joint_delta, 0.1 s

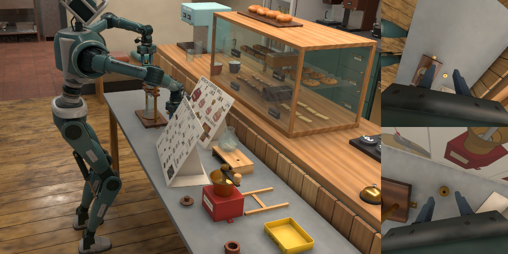R joints 81 39 -111 87 83 -64 22, 481 -216 55, 0 -1 -100, 49 -87 1, 50. L joints 107 48 -104 107 -80 85 -18, 443 203 277, 0 0 -100, 97 25 0, 42. Torso joints 431. Base. Camera -238 -2161 982, 35 84 -42, 93 -37 3

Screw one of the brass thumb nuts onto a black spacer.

R487492500486495508510500 B500500500
